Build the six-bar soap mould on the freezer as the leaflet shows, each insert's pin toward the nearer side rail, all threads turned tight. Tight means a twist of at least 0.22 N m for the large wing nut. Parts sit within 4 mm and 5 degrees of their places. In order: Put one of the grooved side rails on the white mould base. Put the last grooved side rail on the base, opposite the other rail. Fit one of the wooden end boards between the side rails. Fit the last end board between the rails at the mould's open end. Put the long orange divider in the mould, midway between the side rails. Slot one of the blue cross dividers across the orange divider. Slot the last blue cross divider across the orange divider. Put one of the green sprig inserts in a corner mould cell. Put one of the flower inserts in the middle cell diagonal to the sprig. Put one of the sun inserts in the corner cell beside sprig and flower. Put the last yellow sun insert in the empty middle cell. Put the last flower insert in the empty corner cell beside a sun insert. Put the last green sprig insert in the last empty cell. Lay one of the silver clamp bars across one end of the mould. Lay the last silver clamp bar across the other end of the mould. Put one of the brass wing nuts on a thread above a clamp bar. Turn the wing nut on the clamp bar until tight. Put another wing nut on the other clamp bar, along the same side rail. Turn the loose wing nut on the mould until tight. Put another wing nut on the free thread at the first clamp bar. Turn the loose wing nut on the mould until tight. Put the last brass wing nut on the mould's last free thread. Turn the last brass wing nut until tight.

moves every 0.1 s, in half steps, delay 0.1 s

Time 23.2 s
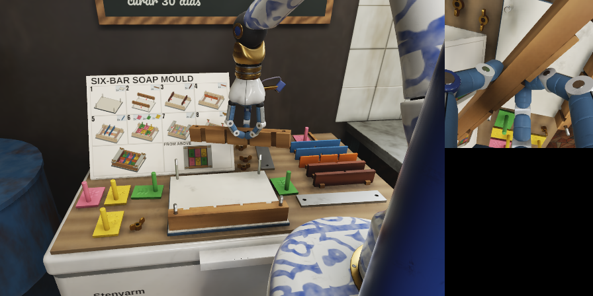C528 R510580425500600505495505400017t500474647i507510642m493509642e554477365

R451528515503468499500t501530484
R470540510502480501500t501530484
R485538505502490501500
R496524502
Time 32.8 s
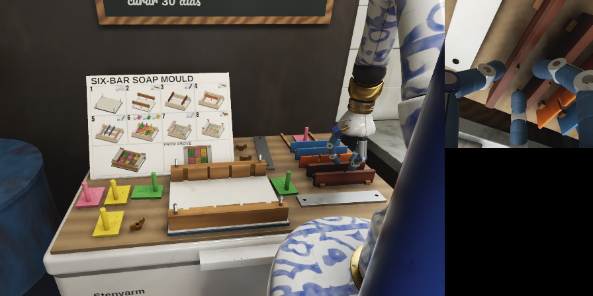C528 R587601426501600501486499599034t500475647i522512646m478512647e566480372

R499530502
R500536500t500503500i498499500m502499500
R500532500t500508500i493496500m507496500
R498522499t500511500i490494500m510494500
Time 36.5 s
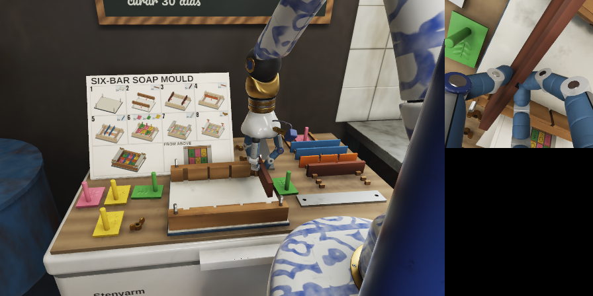C528 R523595408503600501401503487006t500485645i505507642m495507642e549474358

hold
hold
hold
R502504501501500503500
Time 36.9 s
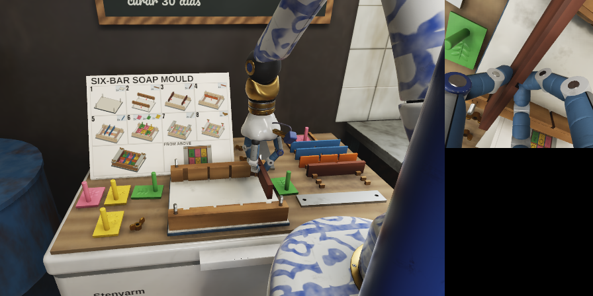C528 R523596408503600501401503487006t500485645i505507642m495507642e549474358

R503510499
R501512498501500503500
R498514499
R500516500
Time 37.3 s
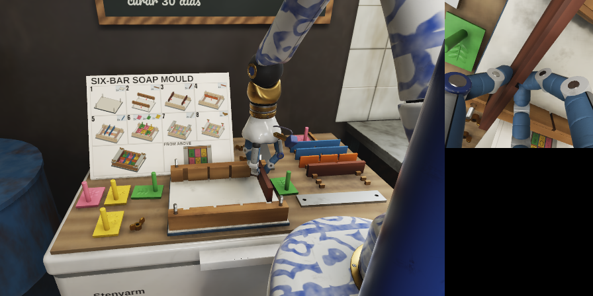C528 R523598408501600502401501487006t500485645i505507642m495507642e549474360

R500520500
R500524500
R500526500
R500526500
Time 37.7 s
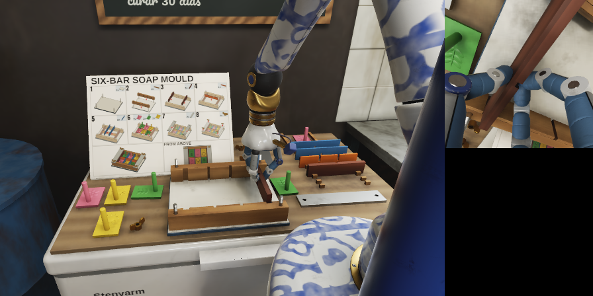C528 R523603408501600502401501487006t500485645i505507642m495507642e547476363

R501526498
R501520498
R500512500
hold
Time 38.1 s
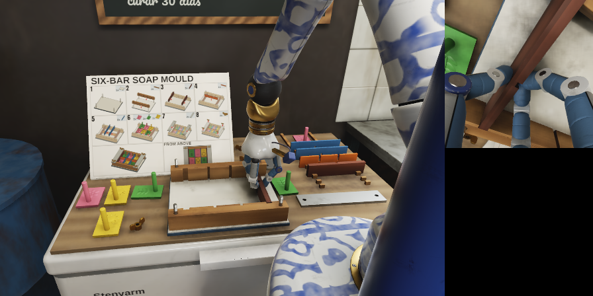C528 R523608408501600502401502487006t500485645i505507642m495507642e546478366

hold
Rt500522487i481486484m519486484
Rt500508496i493495495m507495495
Rt500499500i501500500m499500500
Rt500499500
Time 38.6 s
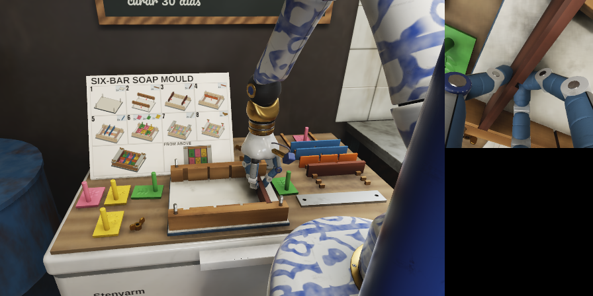C528 R523608408501600502401502487007t500484646i506507642m494507642e546478365

R500500500t500499500i501501500m499501500
R500498500t500499500i501501500m498501500
R500490500t500496500i503501500m497501500
R500478500t500496499
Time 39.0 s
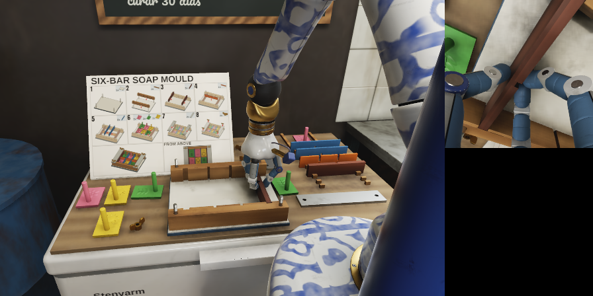C528 R523607408501600502401502487012t500482646i508509643m492509643e546478365

R503468499t500498499i502501500
R503460499t500499500i505502502m494502502
R508452502500504500500t500497501i509503503m491503503
R518448509500512500500i509502503m491503503
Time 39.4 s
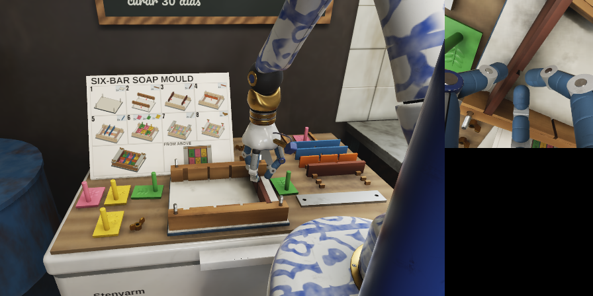C528 R524599408501600502401501488022t500478646i514511644m486511644e549474360

R541462520499530502500i507501502m493502502e514488480
R563480531499546502500i504501501e514496497
R585492544500564500500
R603496553500576500500m498500501
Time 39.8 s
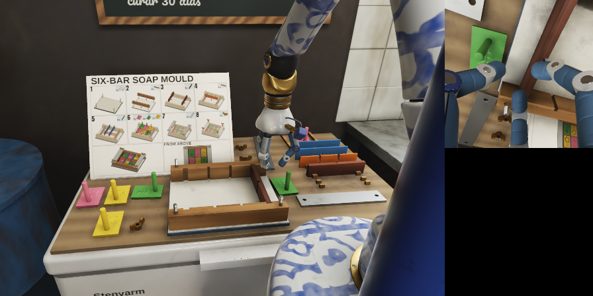C528 R537593415501600502402501520032t500476646i520512646m480513646e553473358

R611500556499582502500i501500501
R613500557499582502500t500499500
R613500557500582500500
R613500557500582500500
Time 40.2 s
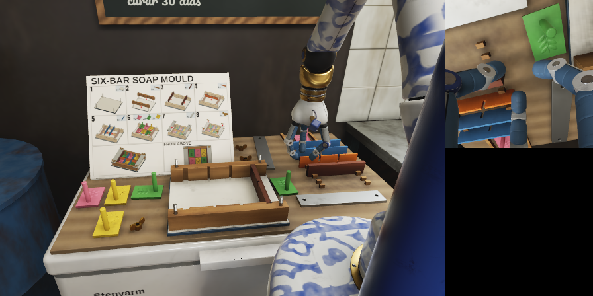C528 R561593426500600500431500573034t500475646i522512647m478512647e559476365

R607500555501580498500
R597504549501572498500
R575518538502556501500
R553534528502538501500
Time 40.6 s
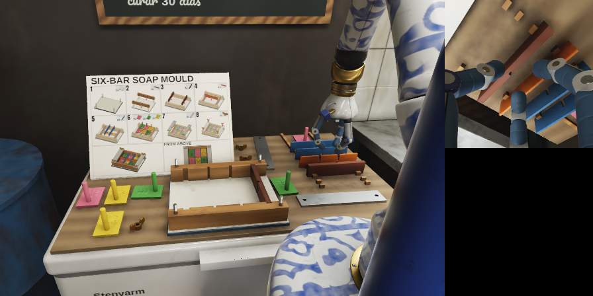C528 R581595437500600500477500597034t500475646i522512647m478512647e563482375

R528538515501520498500
R510534506501508498500
R502520501
hold
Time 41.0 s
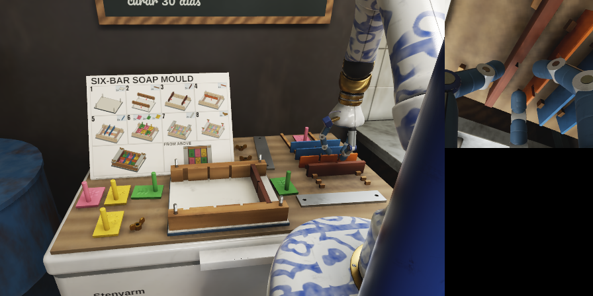C528 R585602439500600500487500599034t500475646i522512647m478512647e565486379

hold
R498498499
hold
hold
R500508500
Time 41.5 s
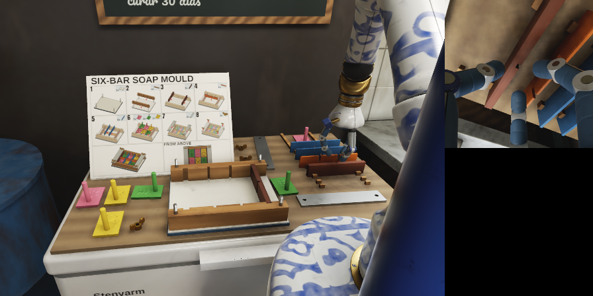C528 R585602438500600501486499599034t500475646i522512647m478512647e564486379

R500518500
R500530500
R500536500t500502501i497498500m503498500
R500532500t500508501i492495500m508496500
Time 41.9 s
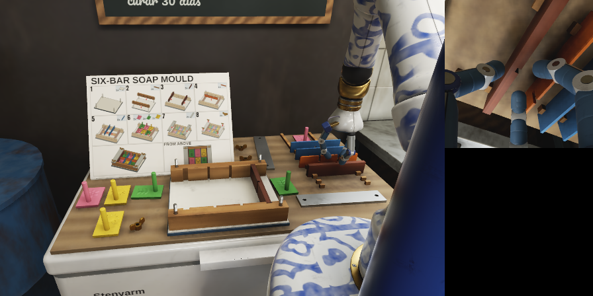C528 R585606438500600501486500599034t500475646i521512647m478512647e565489382

R500522500t500512500i490494500m511494500
Rt500505498i494497497m506497497
R500504500t500514493i482490490m518490490
Rt500522487i474484481m525485481
